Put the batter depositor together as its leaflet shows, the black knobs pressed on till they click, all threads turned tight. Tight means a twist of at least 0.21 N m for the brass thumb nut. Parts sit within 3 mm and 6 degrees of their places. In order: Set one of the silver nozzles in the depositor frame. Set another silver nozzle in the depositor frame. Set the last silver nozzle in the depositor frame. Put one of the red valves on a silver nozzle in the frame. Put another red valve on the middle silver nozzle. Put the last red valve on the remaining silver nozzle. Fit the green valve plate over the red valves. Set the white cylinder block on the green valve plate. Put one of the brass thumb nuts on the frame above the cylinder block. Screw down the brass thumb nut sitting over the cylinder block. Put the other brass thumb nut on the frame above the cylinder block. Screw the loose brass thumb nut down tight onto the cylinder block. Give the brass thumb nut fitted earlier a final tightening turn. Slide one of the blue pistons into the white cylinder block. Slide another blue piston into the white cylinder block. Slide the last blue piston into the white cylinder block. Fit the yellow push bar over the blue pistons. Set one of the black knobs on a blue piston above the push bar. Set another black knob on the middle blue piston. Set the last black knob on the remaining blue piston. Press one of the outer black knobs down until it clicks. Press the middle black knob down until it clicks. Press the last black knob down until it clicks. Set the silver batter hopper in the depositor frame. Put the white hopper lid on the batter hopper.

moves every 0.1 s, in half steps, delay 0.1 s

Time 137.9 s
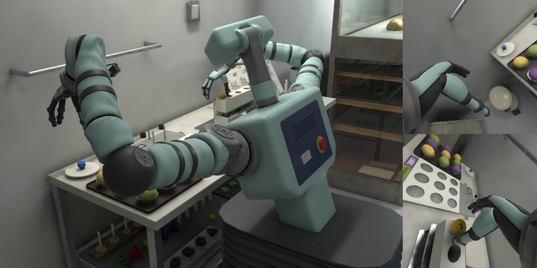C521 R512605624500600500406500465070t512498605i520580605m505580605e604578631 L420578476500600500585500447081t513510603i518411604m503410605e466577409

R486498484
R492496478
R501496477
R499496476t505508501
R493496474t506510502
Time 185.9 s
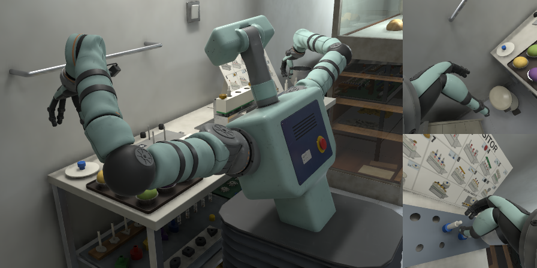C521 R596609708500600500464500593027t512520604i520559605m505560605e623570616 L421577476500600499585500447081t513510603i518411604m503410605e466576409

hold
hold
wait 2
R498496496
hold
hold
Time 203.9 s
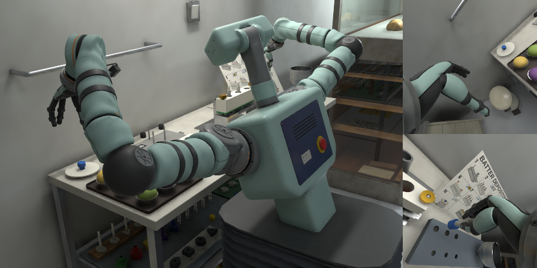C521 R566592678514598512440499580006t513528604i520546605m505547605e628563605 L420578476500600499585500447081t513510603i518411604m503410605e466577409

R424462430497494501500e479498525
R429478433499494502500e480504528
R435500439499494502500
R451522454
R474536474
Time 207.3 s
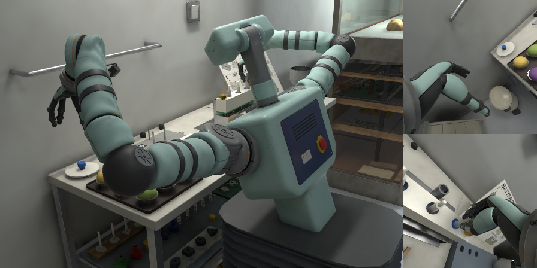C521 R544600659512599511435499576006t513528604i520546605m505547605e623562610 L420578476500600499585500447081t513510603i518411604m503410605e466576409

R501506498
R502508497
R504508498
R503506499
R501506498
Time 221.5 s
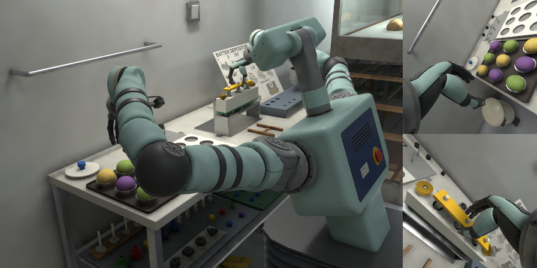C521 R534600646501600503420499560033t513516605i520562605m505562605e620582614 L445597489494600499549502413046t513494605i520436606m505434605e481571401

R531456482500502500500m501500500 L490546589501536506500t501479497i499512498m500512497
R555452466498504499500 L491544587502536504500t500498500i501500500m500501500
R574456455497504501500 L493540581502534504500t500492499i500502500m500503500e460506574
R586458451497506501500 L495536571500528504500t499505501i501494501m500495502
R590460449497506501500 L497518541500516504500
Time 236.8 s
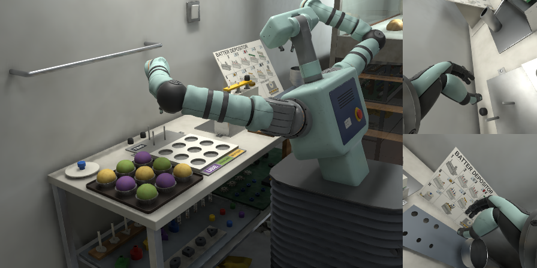C521 R593578702500600500426500568035t513515604i520563605m506563605e674566667 L457617621483598504480501402035t513484605i520437606m505438605e478578526

L409532456499512502500e493532515
L414536459500512500500e494538525
L423542465500512500500e495542534
L443548473499508502500e496538533
L466548483e499530523
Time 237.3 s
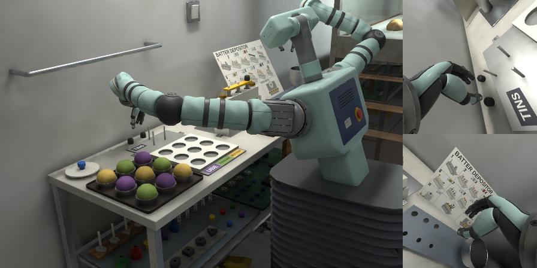C521 R593578702500600500426500568035t513515604i520563605m506563605e674566667 L433628610485599506469501405035t513484605i520437606m505438605e476588530

L485526490
L498506496501500503500
hold
hold
L503498499
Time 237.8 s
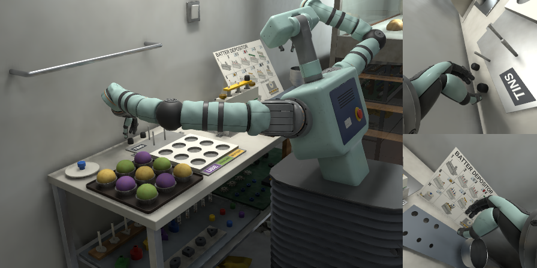C521 R593578702500600500426500568035t513515604i520563605m506563605e674566667 L428635608483598506467501406035t513484605i520437606m505438605e476592532

hold
L504498498
L504510498
L503524499498502499500
L503526499
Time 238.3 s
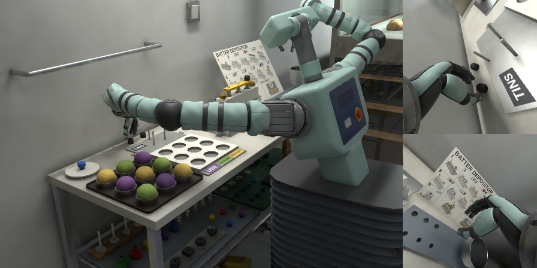C521 R593578702500600500426500568035t513515604i520563605m506563605e674566667 L428636608483598506467500405035t513484605i520437606m505438605e476593532

L503520499
L504510498
hold
hold
hold
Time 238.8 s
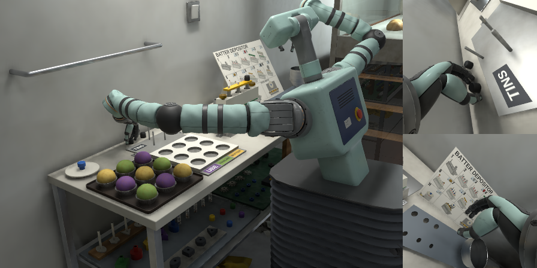C521 R593578702500600500426500568035t513515604i520563605m506563605e674566667 L428642608484599505467500406035t513484605i520437606m505438605e476595532

L501498498
hold
Lt500494500i500506500m500504501
hold
Li500506500m500505500
Lt500495500i500506500m500506500
Lt500496500i500506500m500506500
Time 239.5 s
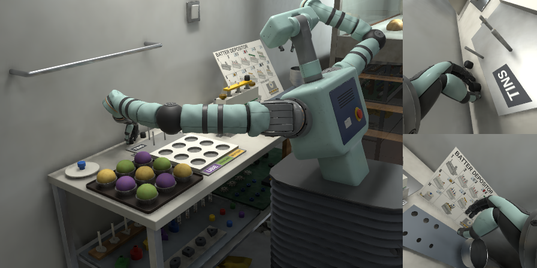C521 R593578702500600500426500568035t513515604i520563605m506563605e674566667 L428642608484599505467500406025t513479605i520442606m505441606e476595532

Lt500496500i500506500m500505500
Lt500501500i499502500m500506500
Lt500496499i499503499m500502499
Lt501487496i499506497m500505497
Lt502480494i499509497m500506496
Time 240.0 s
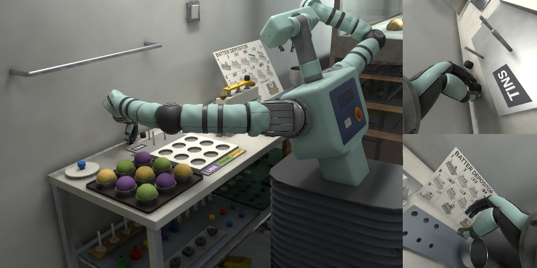C521 R593578702500600500426500568035t513515604i520563605m506563605e674566667 L428642608484599505467500406019t512479605i520447606m505448606e476595532

L504486498t502484495i499507498m500505497
L504464498m500506498
L511444502500498500500i498508498
L525428506500496500500t501486496m499507497
L546426513500492500500i498509497m499508497
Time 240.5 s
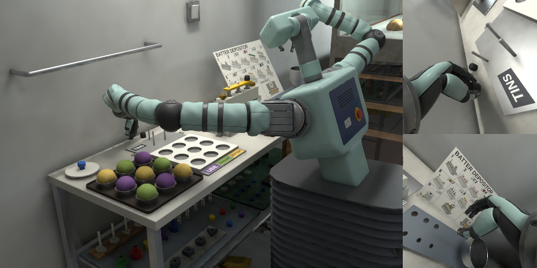C521 R593578702500600500426500568035t513515604i520563605m506563605e674566667 L429635608484599505467500406016t513475604i521447606m506447605e476592532

L569438523500488500500t501484495e506454475
L586452529501488498500t502482494i498511496m500509496
L592458531501488498500t502481493
L594460532501488498500m500509496
L595462530500488500500
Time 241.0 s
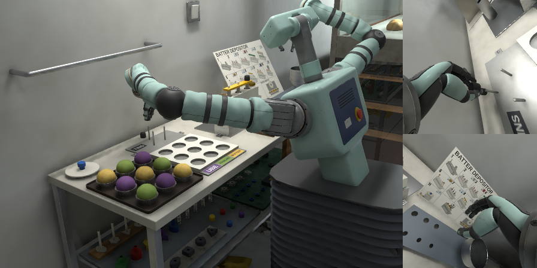C521 R593578702500600499426500568035t513515604i520563605m506563605e674566667 L448620615483598504477500403015t513476604i520448605m505448605e477580525

L595460530500488500500
L594460532501486498500
L594460532501486498500e513458528
L594462532501488498500e516454534
L594460532499488497500
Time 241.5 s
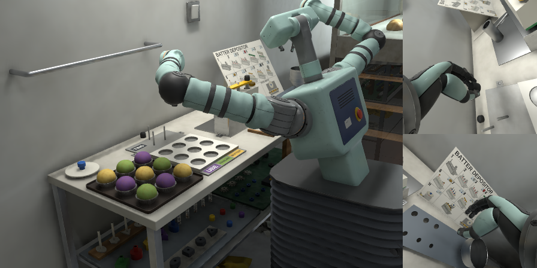C521 R593578702500600500426500568035t513515604i520563605m506563605e674566667 L474609624482598502490500401015t513475604i520448605m505447605e480569527

L592460531501488498500
L593460529500488500500
L595460530500486500500
L594460532501486498500
L592460531501488498500
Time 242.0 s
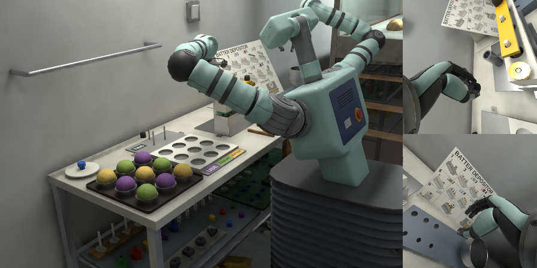C521 R593578702500600500426500568035t513515604i520563605m506563605e674566667 L500599634482598499502500400015t513475604i520448605m505447605e487556539

L590462529501488498500
L592462531501488498500
L589466528500488500500
L584476525500488500500e561460549
L564498519501492498500
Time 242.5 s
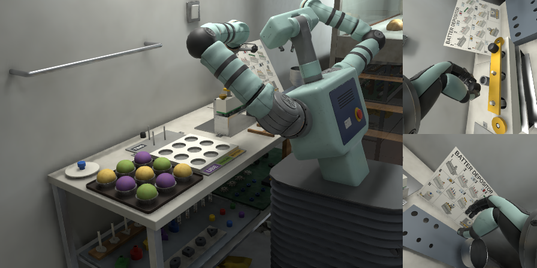C521 R593578702500600500426500568035t513515604i520563605m506563605e674566667 L525590643483599497514499401015t513475604i520448605m505447605e502543554

L535522508
L513526501
L503510499500500500500
hold
L502496497
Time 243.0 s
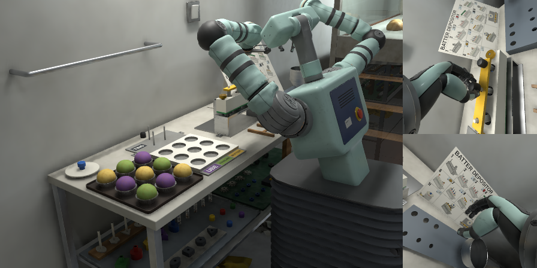C521 R593578702500600499426500568035t513515604i520563605m506563605e674566667 L535593646484599496518499402015t513475604i520448605m505447605e508540561

hold
hold
hold
hold
hold
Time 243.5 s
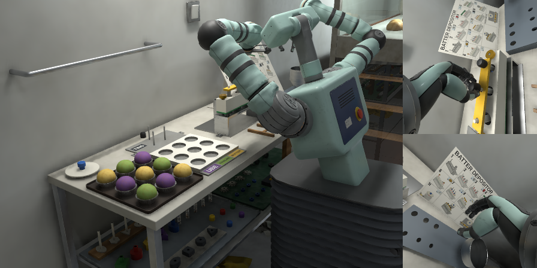C521 R593578702500600499426500568035t513515604i520563605m506563605e674566667 L535593646484599496518499402015t513475604i520448605m505447605e508540561

L499500494505500496500
L498502492507500493500
L497504493
L498506496
L499506497
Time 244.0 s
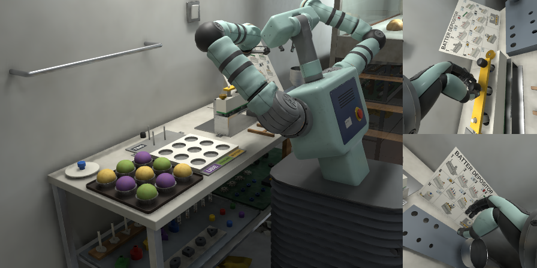C521 R593578702500600500426500568035t513515604i520563605m506563605e674566667 L534594646487599499518502402015t513475604i520448605m505447605e506541559

L502506497
L502506497
L499506497
L499508497
L499510497
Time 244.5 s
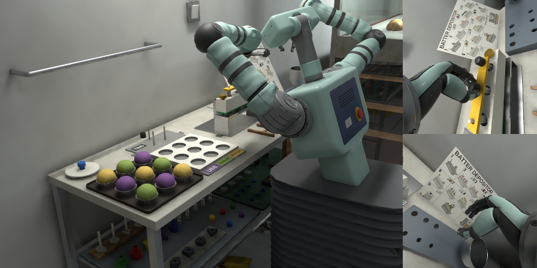C521 R593578702500600500426500568035t513515604i520563605m506563605e674566667 L534596646487599499518502402015t512475604i520448605m505448605e505542559

hold
hold
hold
hold
L500506496t501490498i499505499m500504499
Lt499500500i500501500m500501500
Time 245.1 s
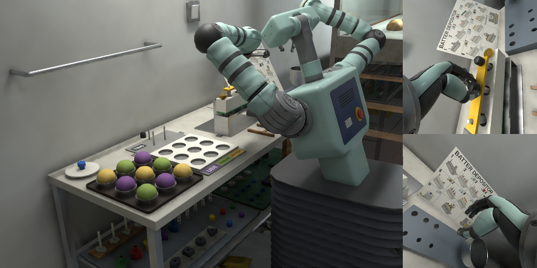C521 R593578702500600500426500568035t513515604i520563605m506563605e674566667 L534597646487599500518502402015t512475604i520448605m505448605e505542560

Lt500501500i500499500m500499500
Lt500501500i500498500m500498500
Lt500502500i500497500m500498500
L499496497t500503500i500497500m500497500
L499492497t501507500i500490500m500492500
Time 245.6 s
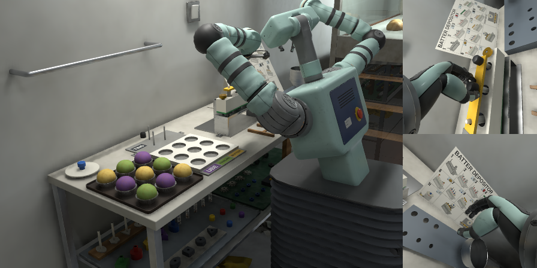C521 R593578702500600499426500568035t513515604i520563605m506563605e674566667 L534598646487599499518502402020t512478604i521445606m505445605e505543560

L500488496i499492500
L499466497t501504500
L492446495m501498500
L463458488500506500500
L430486479500512500500
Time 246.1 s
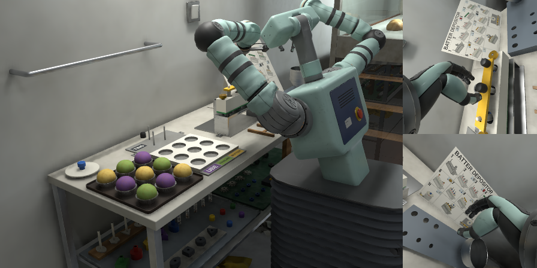C521 R593578702500600499426500568035t513515604i520563605m506563605e674566667 L532590645487599499517502402034t513484604i520437606m505438605e506541558

L411514476502516501500
L405534475502518501500
L406542476499520502500
L411542476499520502500
L411542476499520502500
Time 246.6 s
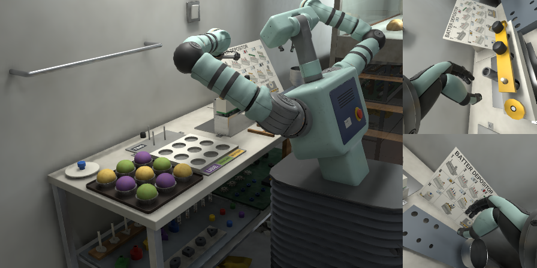C521 R593578702500600499426500568035t513515604i520563605m506563605e674566667 L507597639486599502500502400034t513484604i520437606m506438605e490554546

L409542475501520503500e466554464
L407544474501518503500
L407542474499518502500
L409542475499520502500
L409544475501520503500
